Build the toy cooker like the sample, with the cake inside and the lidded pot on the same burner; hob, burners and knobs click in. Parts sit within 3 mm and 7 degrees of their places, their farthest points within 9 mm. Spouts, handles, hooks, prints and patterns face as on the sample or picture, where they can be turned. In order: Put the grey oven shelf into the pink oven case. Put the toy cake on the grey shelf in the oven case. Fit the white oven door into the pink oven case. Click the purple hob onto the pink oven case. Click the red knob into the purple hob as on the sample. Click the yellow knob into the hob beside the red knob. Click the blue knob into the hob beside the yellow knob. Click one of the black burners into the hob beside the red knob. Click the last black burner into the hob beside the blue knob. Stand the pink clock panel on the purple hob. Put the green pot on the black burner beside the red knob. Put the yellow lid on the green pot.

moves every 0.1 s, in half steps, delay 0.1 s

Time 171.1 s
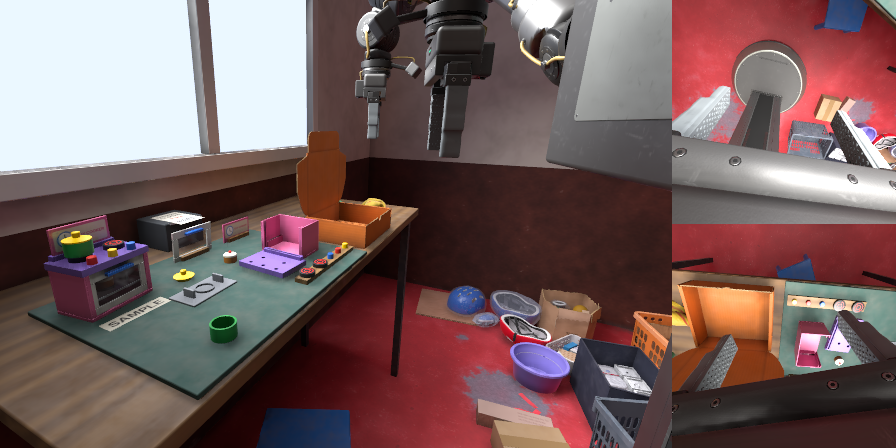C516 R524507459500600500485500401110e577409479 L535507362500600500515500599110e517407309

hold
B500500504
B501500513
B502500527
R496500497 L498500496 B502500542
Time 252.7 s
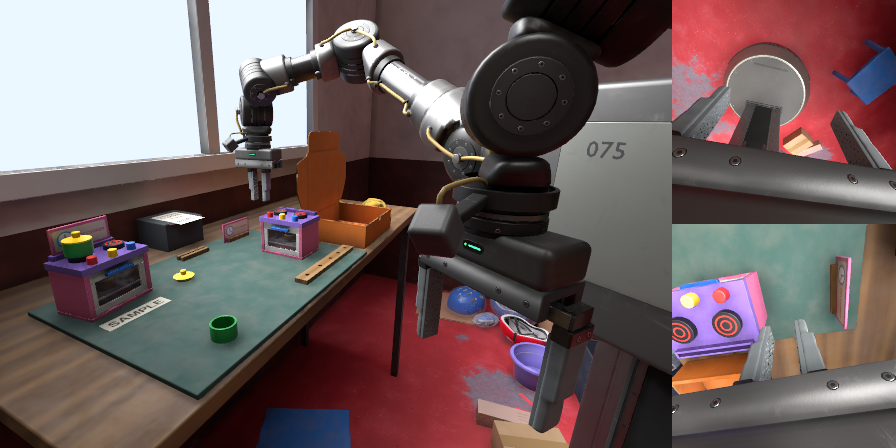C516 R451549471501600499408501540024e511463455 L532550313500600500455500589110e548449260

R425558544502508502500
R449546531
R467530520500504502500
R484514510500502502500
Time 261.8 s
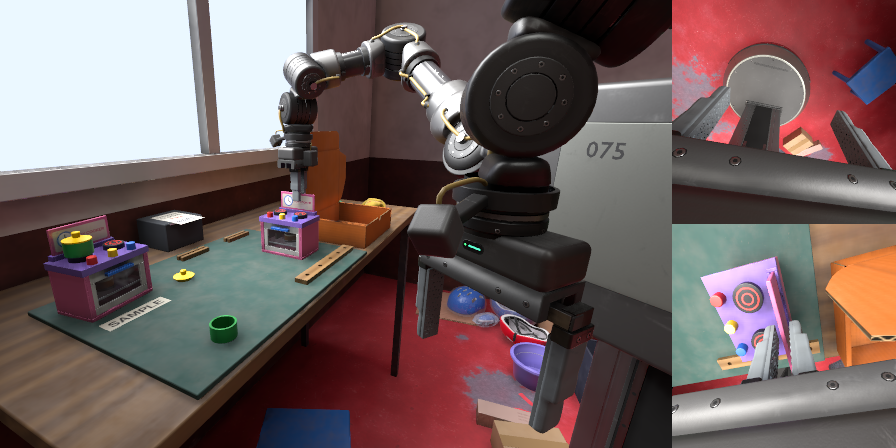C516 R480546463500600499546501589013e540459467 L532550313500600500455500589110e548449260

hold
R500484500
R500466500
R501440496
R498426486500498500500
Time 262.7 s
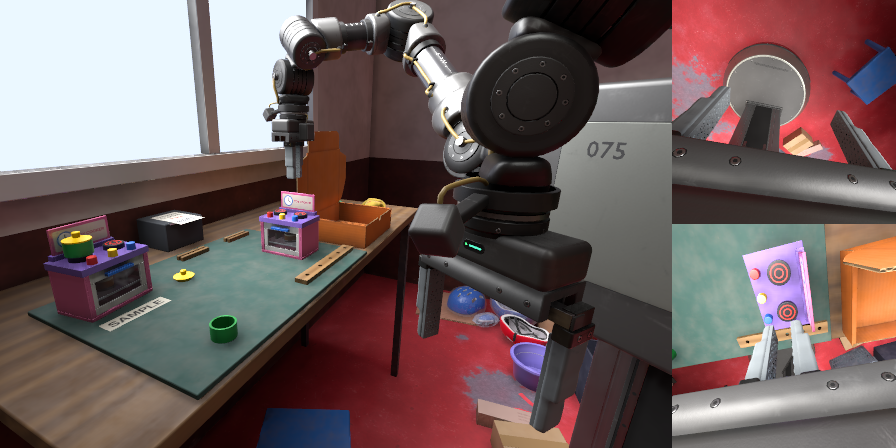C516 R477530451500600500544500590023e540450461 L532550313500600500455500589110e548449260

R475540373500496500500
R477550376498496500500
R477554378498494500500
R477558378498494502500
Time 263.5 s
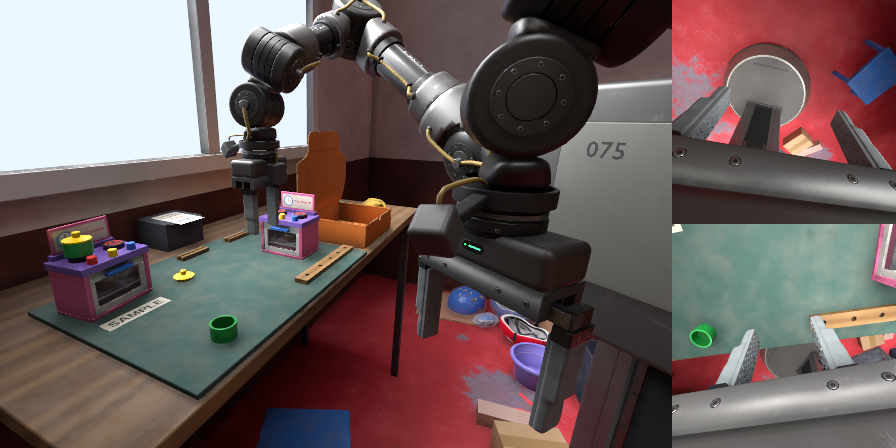C516 R468549403500600501537499593056e510452445 L532550313500600500455500589110e548449260

R477560378498494502500e412522405
R477558378498494502500e413540411
R476554382e419552418
R478548394498496502500e432554426
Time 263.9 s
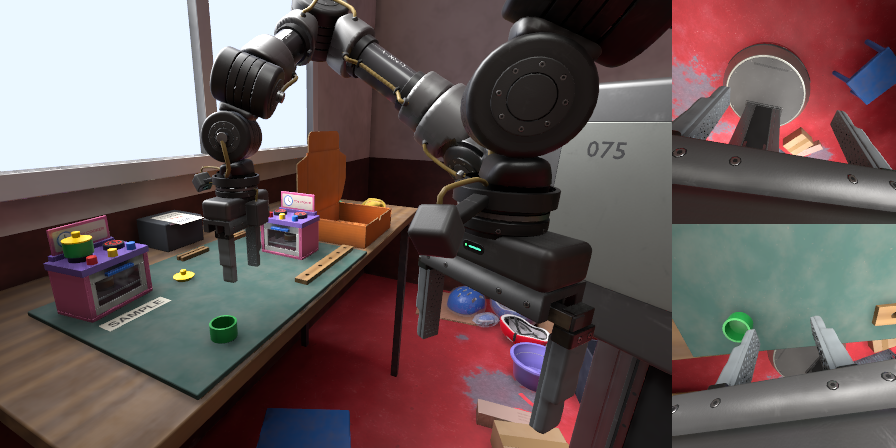C516 R463561379501600501534499594056e492455426 L532550313500600500455500589110e548449260

R483536421e452542439
R489522448e473524460
R496508473
R499502492498498500500
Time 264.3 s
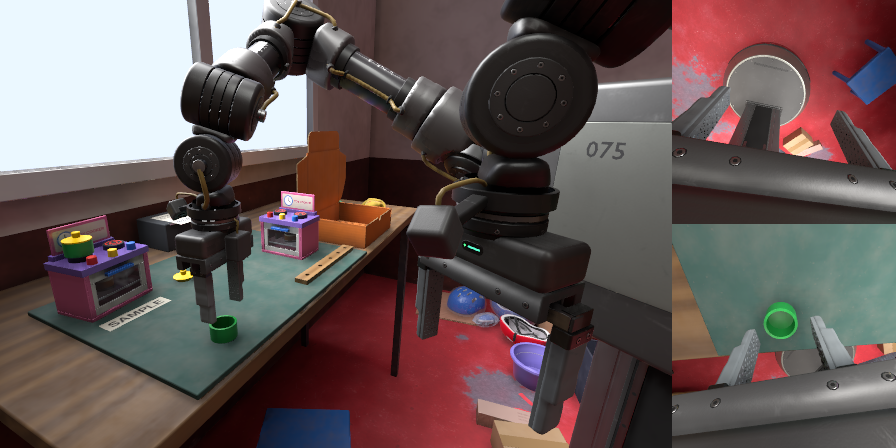C516 R460567365500600500532500595056e482463413 L532550313500600500455500589110e548449260

hold
R500502500500500500500
hold
hold
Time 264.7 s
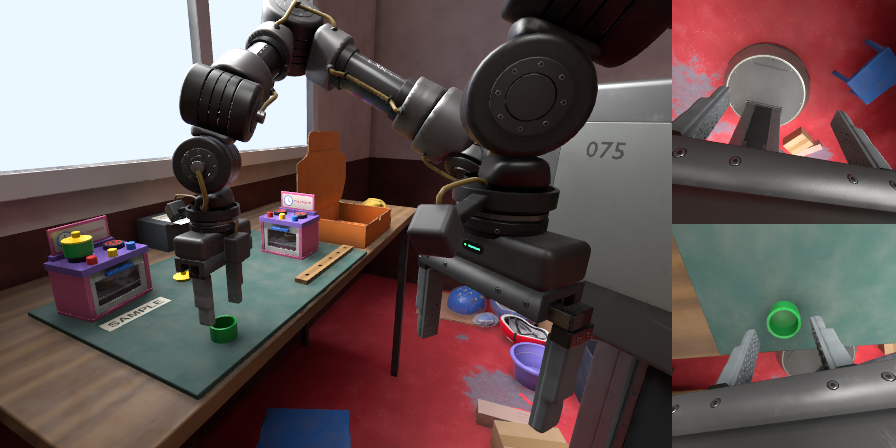C516 R460567364500600500532500595056e482464413 L532550313500600500455500589110e548449260

hold
R500508502
R500518502
R500528500
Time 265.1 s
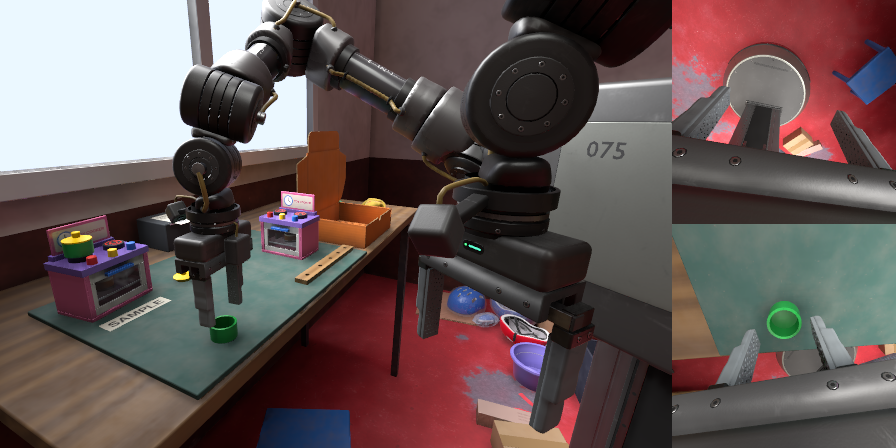C516 R460568365500600500532500595056e481464412 L532550313500600500455500589110e548449260

R500530500
R500530500
R500522500
R500512500
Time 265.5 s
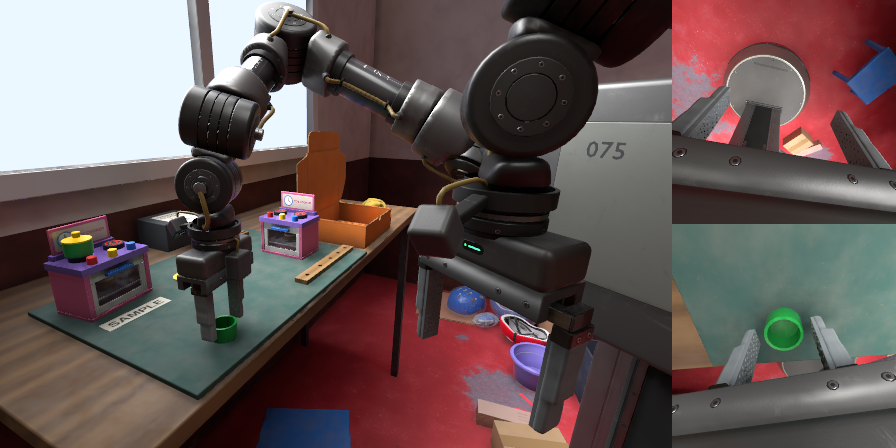C516 R460574364500600500532500595056e479467411 L532550313500600500455500589110e548449260

R500504500
hold
R500500500500500500480
hold
hold
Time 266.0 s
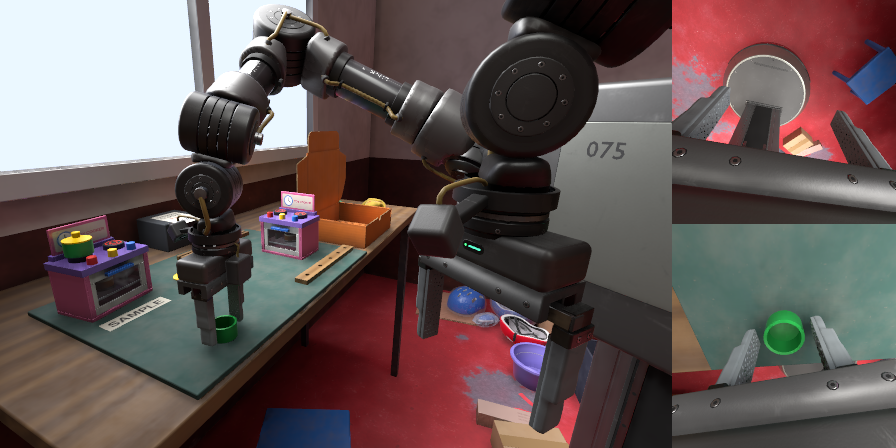C516 R460575364500600500532500595056e479468411 L532550313500600500455500589110e548449260

hold
hold
hold
R502488502500498500500
R502474512500496500500
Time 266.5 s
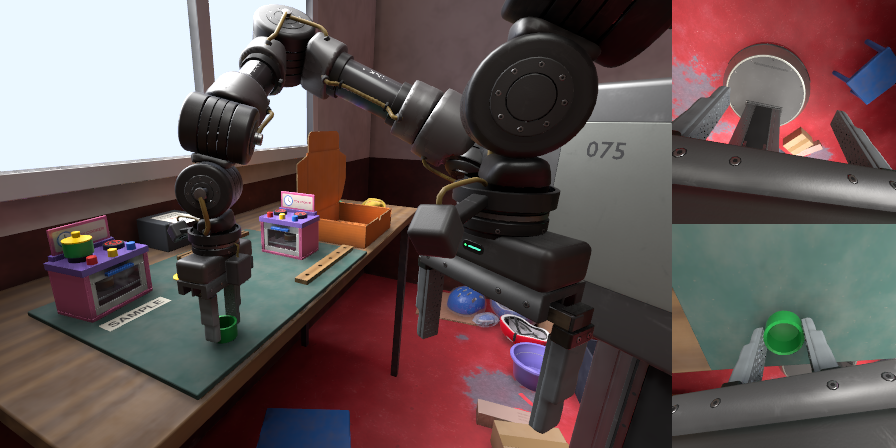C516 R460575365500600500532500595038e479468411 L532550313500600500455500589110e548449260

R504460541500488500500
R506452572500478500500
R508448598500468500500
R509450612500464500500
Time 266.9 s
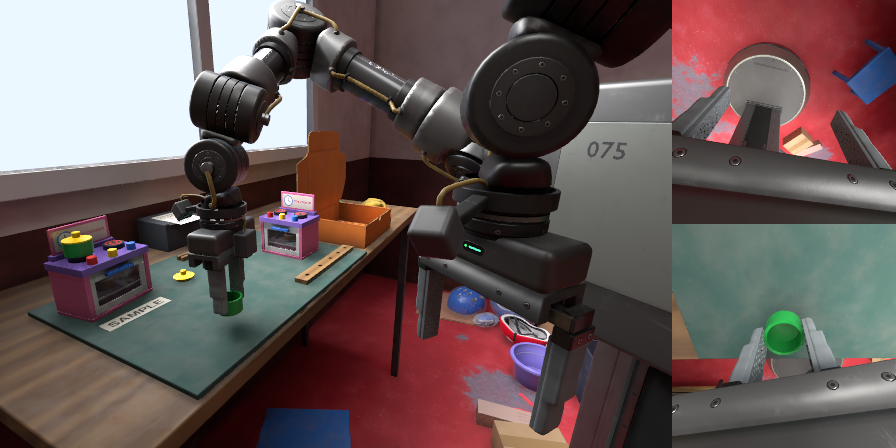C516 R461567374500600500521500598038e483464419 L532550313500600500455500589110e548449260

R510452618500462500500e563498610
R509454620500462500500e568508608
R509456620502462500500e569512599
R509458620502460500500e571510585
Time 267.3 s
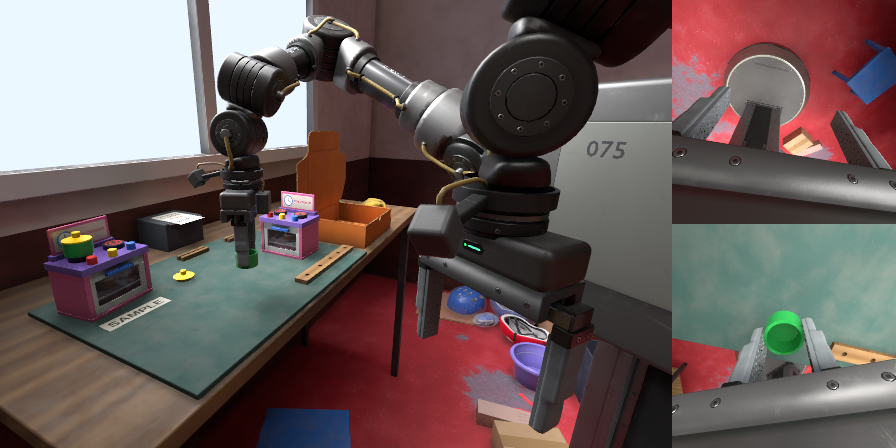C516 R463558397500600499496501600038e496463441 L532550313500600500455500589110e548449260

R509460620502460500500e573494567
R511462623502460498500e578474547
R511462627502460500500e578470537
R511464625502460500500e574462522
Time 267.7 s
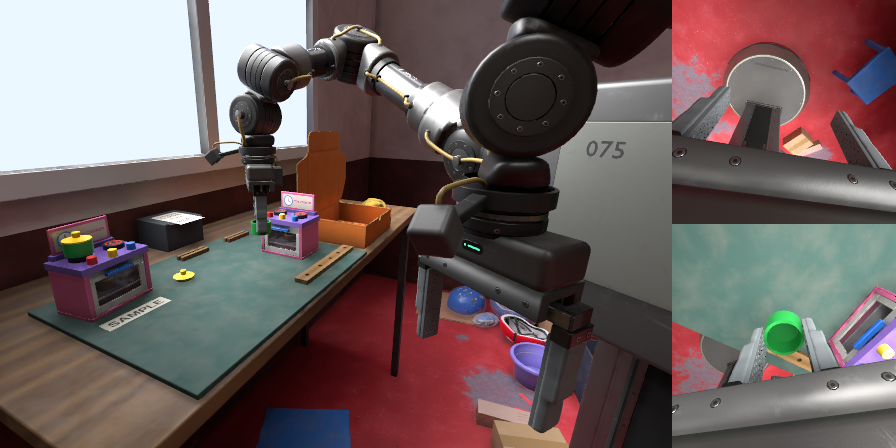C516 R465550421500600499469501595038e511463456 L532550313500600500455500589110e548449260

R509466626502460500500e565466515
R509470626504462501500e553472509
R507480620502464500500
R507488608502466500500
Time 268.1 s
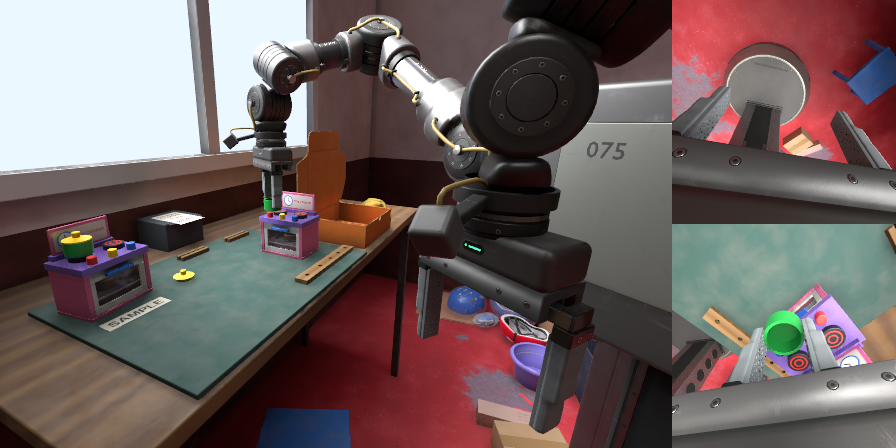C516 R467544445500600499444501583038e524457460 L532550313500600500455500589110e548449260

R507498580502476500500
R503504551502484500500
R501504522
hold
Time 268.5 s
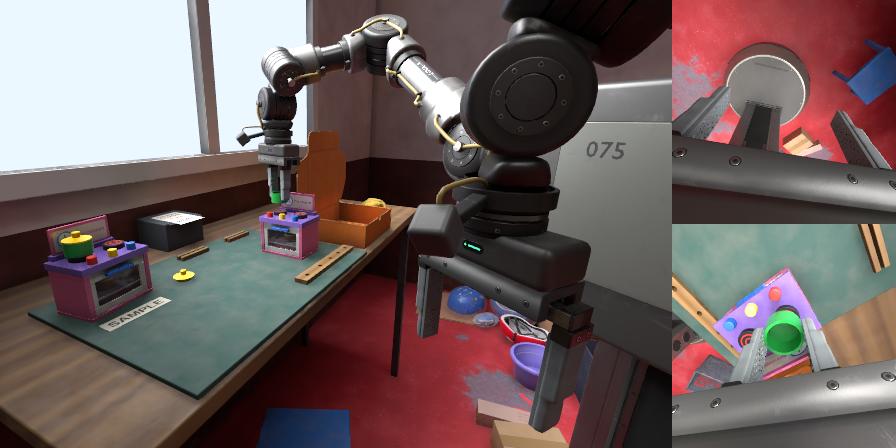C516 R468544460500600499432501573038e528457462 L532550313500600500455500589110e548449260

R502500500502500500500
R502500500
hold
R500506500
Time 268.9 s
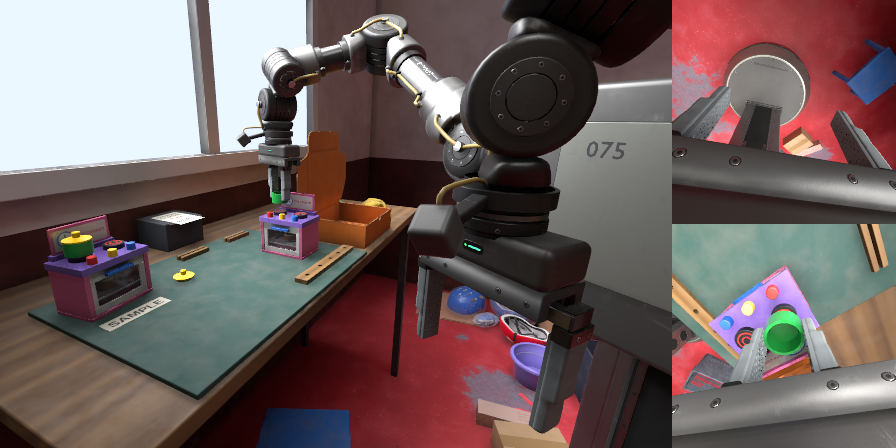C516 R468544460500600500432500573038e528457462 L532550313500600500455500589110e548449260

R500518500
R500528500
R500528500
R500520498
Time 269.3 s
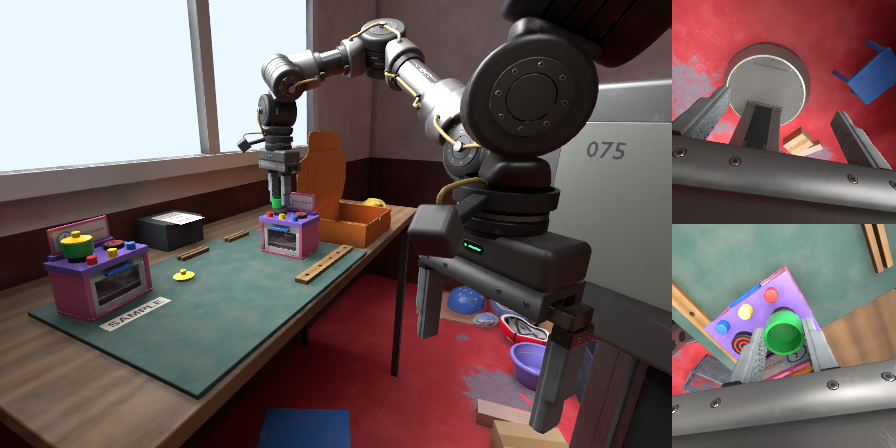C516 R468548460500600500432500573038e528458463 L532550313500600500455500589110e548449260

hold
hold
R500500500500500500509
hold
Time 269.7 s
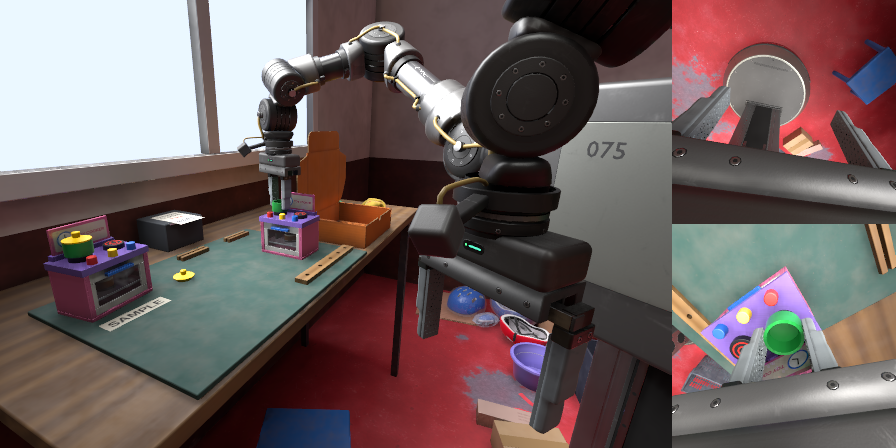C516 R468550460500600500432500573038e527460464 L532550313500600500455500589110e548449260

hold
hold
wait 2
R500488500
R500472500
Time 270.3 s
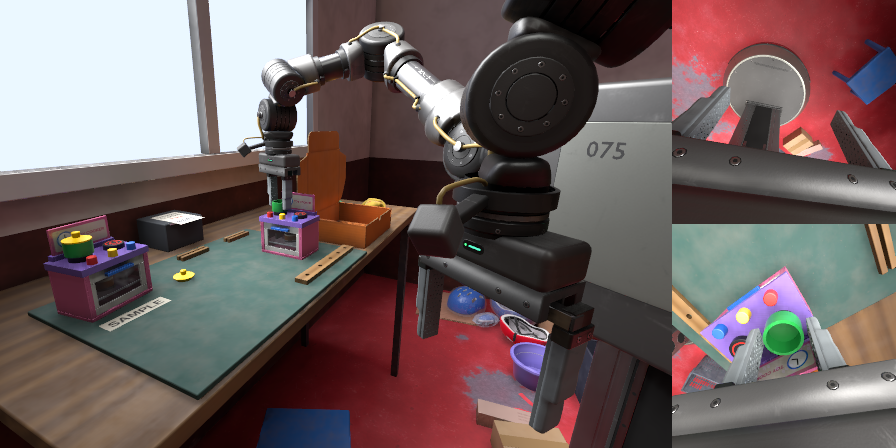C516 R468550460500600500432500573047e527460464 L532550313500600500455500589110e548449260

R498446498
R495430491
R474434470500494500500
R449454444500488500480
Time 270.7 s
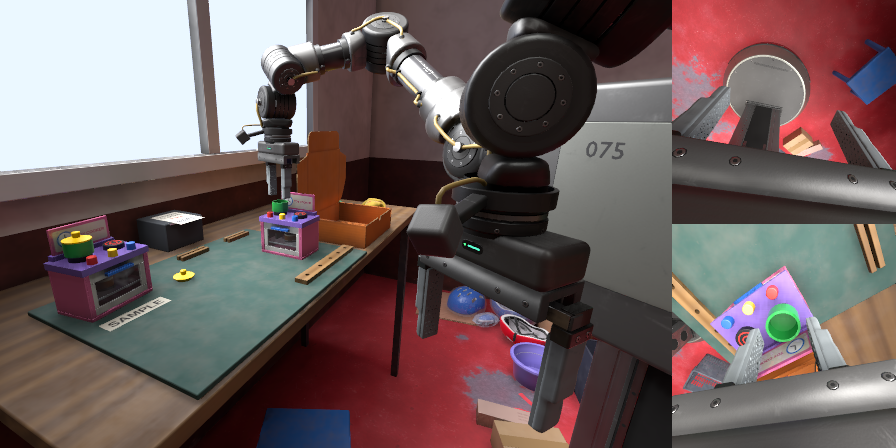C516 R467541460500600500432500573047e529455460 L532550313500600500455500589110e548449260

R430492426500484500500
R423526418500484500500
R423552416500484500500
R425562419500484500500
